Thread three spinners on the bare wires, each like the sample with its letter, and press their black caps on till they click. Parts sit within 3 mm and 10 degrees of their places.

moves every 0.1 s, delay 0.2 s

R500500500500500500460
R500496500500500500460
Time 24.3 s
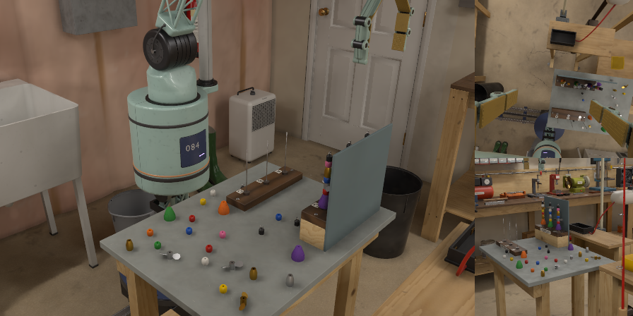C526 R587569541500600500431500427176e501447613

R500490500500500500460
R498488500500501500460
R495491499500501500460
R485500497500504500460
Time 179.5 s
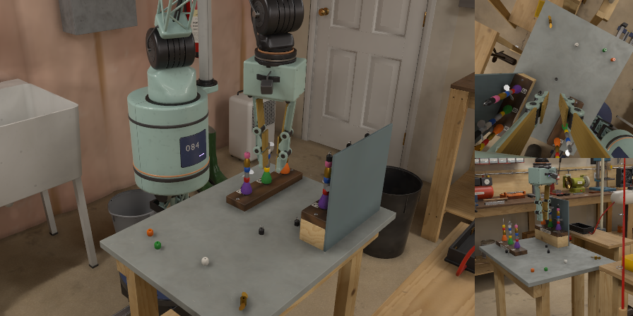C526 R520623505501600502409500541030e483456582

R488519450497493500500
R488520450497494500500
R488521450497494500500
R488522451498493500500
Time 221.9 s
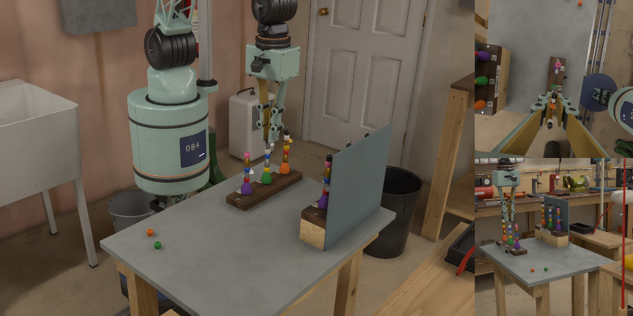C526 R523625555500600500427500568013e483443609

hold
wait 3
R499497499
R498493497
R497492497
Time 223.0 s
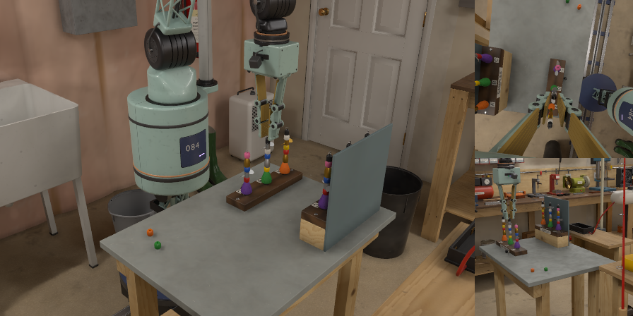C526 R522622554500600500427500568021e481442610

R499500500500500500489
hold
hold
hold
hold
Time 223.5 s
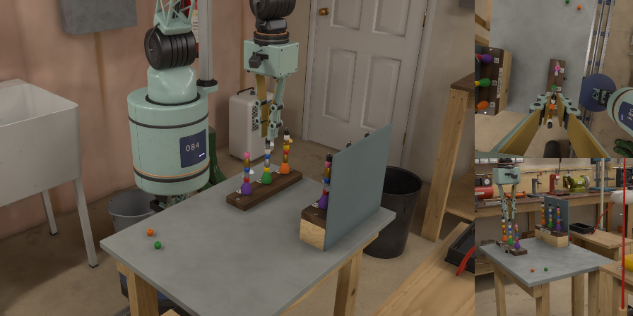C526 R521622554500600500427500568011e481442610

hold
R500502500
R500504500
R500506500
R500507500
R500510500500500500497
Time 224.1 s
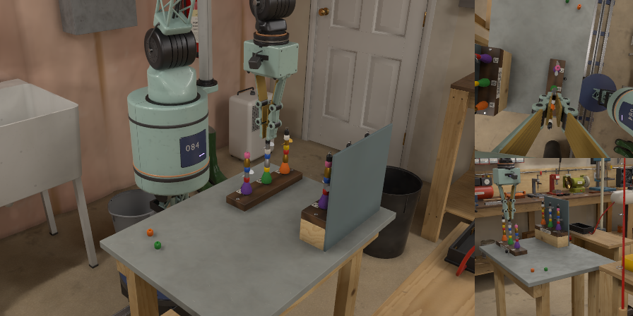C526 R521623554500600500427500568010e481442610

R500512500500500501508
R500513500
R500515501
hold
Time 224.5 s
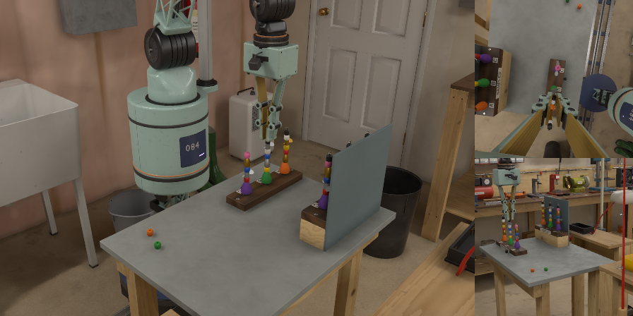C526 R521624554500600499427500569010e482442609

R500515500
R500515500501500500500
hold
hold
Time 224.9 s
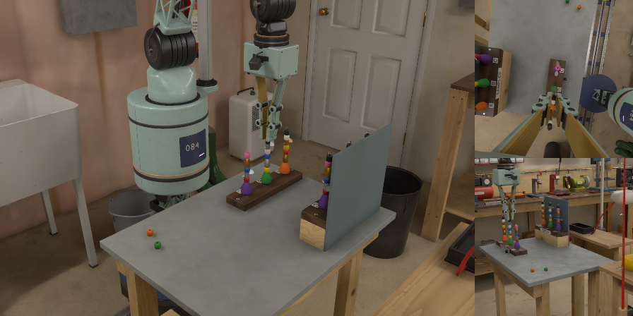C526 R521624554500600499427500568010e482442609

hold
R500510501
R500505501
R500500501
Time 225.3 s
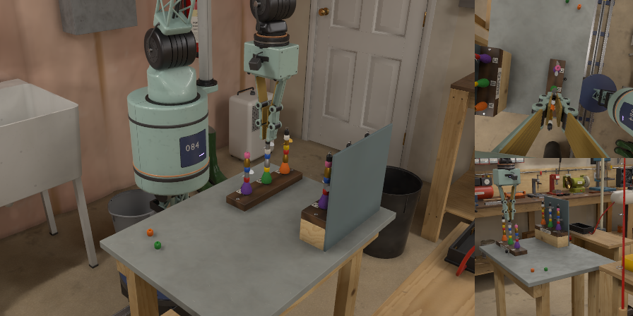C526 R521624554500600499427500568010e482442609

R500497500
R500497500
R500498500
hold
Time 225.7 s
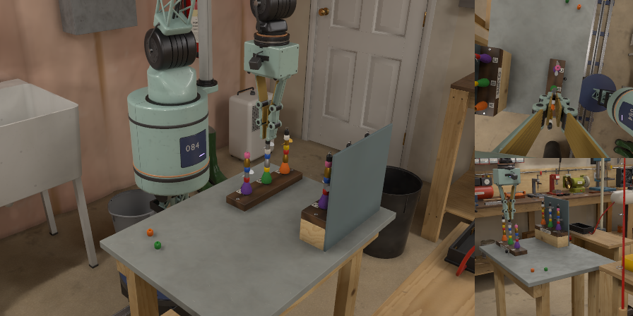C526 R522623554500600500427500568008e482442610

hold
hold
R500500500500500500512
hold
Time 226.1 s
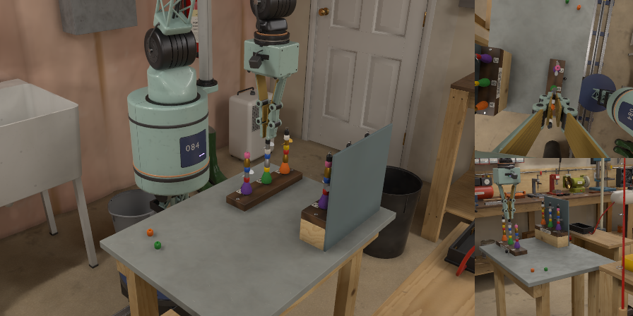C526 R522622554500600500427500568008e481442610

hold
hold
hold
R500502500
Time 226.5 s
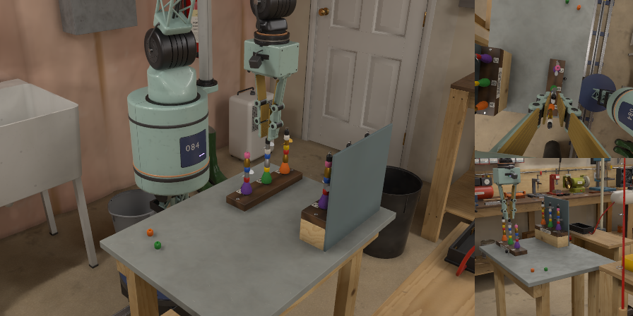C526 R522622554500600500427500568020e481442610

R500506500
R500507500
R500506500
R500504500
hold
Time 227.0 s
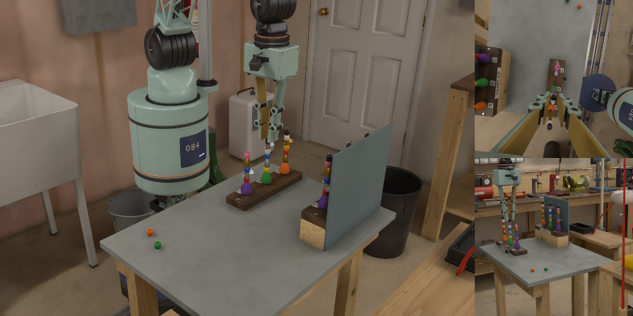C526 R522624554500600500427500568020e482443609

hold
R500500500500500500490
hold
hold
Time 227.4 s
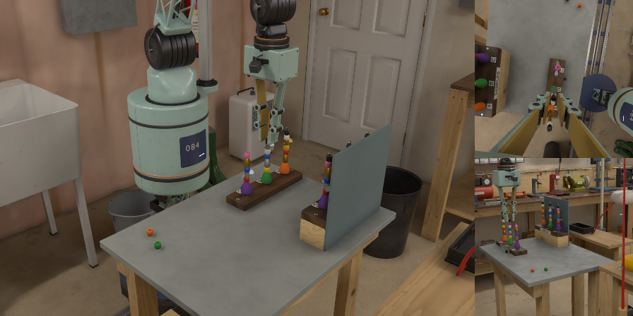C526 R522625554500600500427500568020e483443608

hold
hold
R500500500500500500496
hold
hold
R500499500
R500498500
hold
hold
R500498500500500500517
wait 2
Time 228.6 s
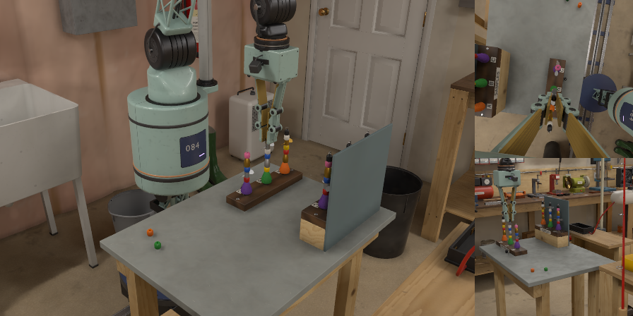C526 R522625554500600500427500568013e483443608

hold
hold
hold
hold
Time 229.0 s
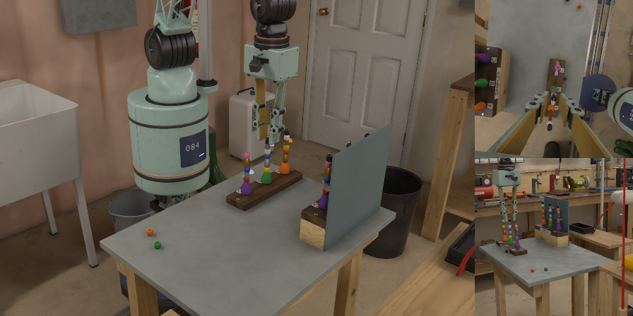C526 R522625554500600500427500568030e483443608

hold
R500493500
R500486500500498500500
R499479501500492500500
R499475500500485500500
R498472500500482500500
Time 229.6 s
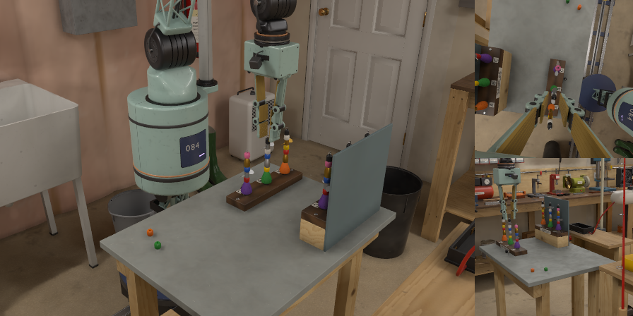C526 R522622554500600500426500568030e481442610

R498472500500482500500
R496474500501482501500
R495474500501481501500
R492476500500482500500
